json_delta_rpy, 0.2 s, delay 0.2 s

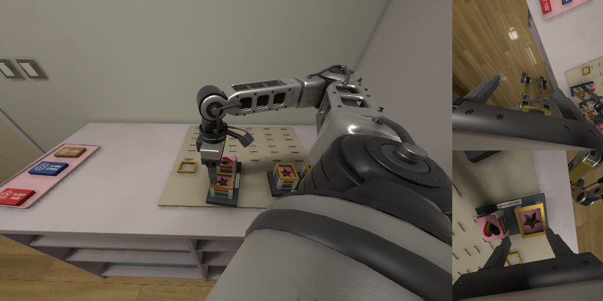R 319 -285 973, 0 0 -100, -54 84 0, 71. L 480 206 1340, 0 0 -100, 0 -100 0, 110. Base. Head -50 40. Camera 94 -65 1312, 49 -59 -64, -77 -64 0

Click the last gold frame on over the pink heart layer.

{"right": {"position": {"x": 42.1, "y": 0.2, "z": -10.6}, "rotation": {"roll": -0.1, "pitch": 0.3, "yaw": 1.3}}}
